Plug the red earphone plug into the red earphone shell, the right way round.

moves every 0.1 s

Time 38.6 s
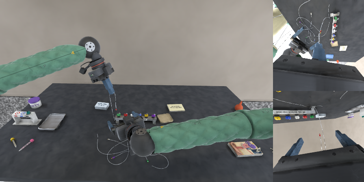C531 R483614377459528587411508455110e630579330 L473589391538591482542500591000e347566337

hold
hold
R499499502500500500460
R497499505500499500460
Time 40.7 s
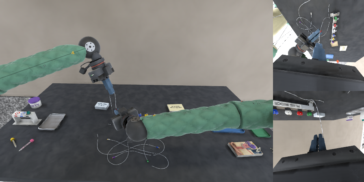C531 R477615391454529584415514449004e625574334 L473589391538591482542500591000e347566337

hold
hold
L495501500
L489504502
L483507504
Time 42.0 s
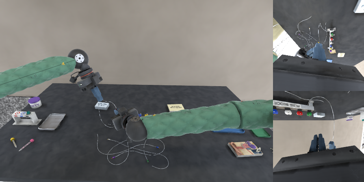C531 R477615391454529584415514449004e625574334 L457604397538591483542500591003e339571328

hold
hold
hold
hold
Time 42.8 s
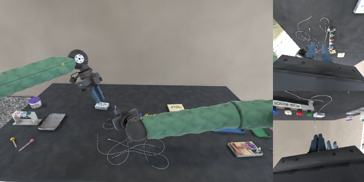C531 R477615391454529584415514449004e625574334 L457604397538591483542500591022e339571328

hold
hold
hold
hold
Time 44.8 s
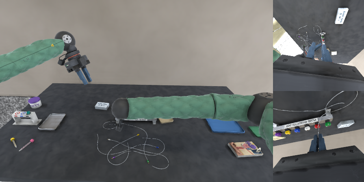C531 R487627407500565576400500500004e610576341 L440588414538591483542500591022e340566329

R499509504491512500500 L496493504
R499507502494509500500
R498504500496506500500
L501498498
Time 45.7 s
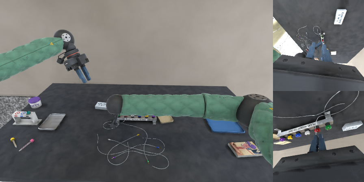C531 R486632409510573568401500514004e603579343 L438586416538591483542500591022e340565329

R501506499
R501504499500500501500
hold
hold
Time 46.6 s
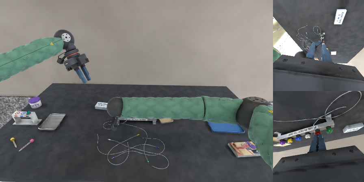C531 R486635408510573568401500515004e603581342 L438586416538591483542500591022e340565329

R501501499
hold
hold
R501502499 L501498499
R501503499
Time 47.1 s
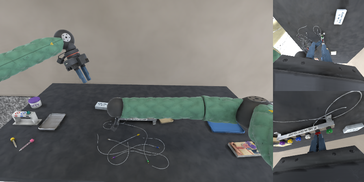C531 R486635409510573568401499514004e603581343 L438586416538591483542500591022e340565329

R501504499
R501505499
R501505499
R501505499
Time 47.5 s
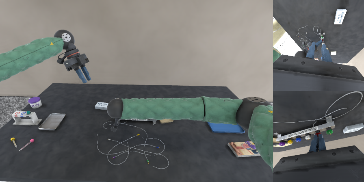C531 R486636409510572568401499514004e603581343 L438586416538591483542500591022e340566330

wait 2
R501501499
R501499499
R501498499
R501497499
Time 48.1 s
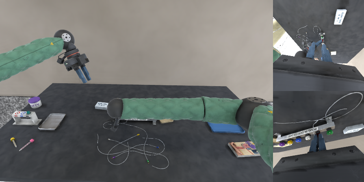C531 R486636408510573568401500514004e603581342 L438586416538591483542500591022e340565329

hold
hold
R501498499500500500514
hold
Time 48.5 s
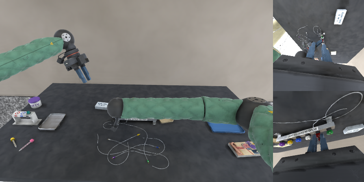C531 R486636408509573567401500514012e603581342 L438586416538591483542500591022e340565329

hold
R500499498
hold
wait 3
R501494496
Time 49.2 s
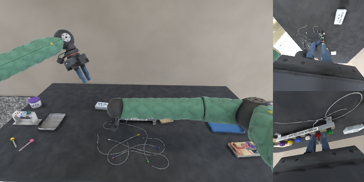C531 R486636408510573567401500514018e603582342 L438586416538591483542500591022e340565329

R500488492501500500505
R499479486e498491502
R498472480500500500510e497486503
R498463475e498483503
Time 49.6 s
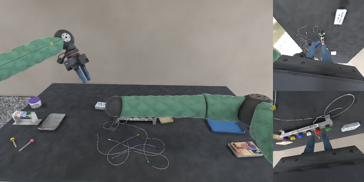C532 R485631404510573568401500514027e604577343 L438586416538591483542500591022e340565329

R497459472500500500505e498485503 Le505500504
R497460472e499486502
R498466476e498488502
R499478485e496492502
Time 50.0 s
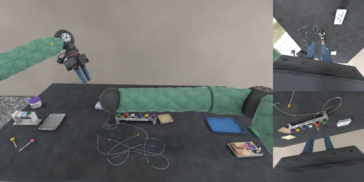C531 R484614393509573568401499514033e604570343 L438586416538591483542500591022e340565329

R500491494
hold
hold
hold
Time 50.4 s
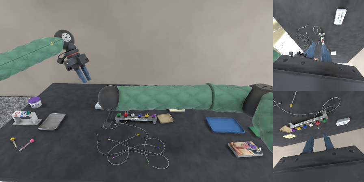C531 R484612391510573568401500514033e604569344 L438587416538591483542500591022e340565329

hold
hold
hold
hold
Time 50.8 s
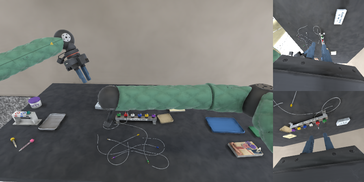C531 R484612391510573568401500514033e604569344 L438586416538591483542500591022e340565329

hold
hold
hold
hold
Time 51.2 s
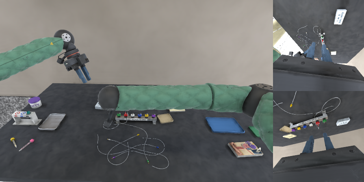C531 R484612391510573568401500514033e604569344 L438586416538591483542500591022e340565329

done
